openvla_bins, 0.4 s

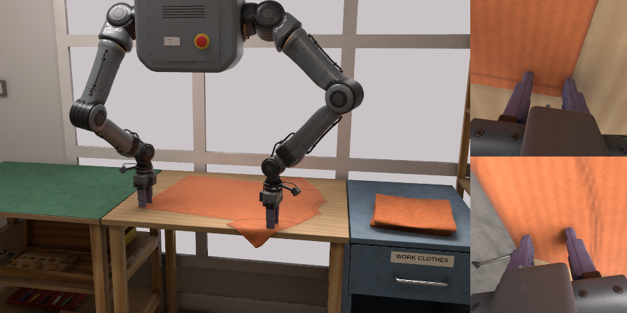R 133 236 1784, 0 97 24, 33 -23 91, 44. L -359 183 2003, 0 97 24, -33 22 -92, 41. Base. Camera 1478, 0 -97 -24

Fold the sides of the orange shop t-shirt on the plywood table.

128 131 129 128 128 128 119 128 132 129 128 128 128 104 128 128 128
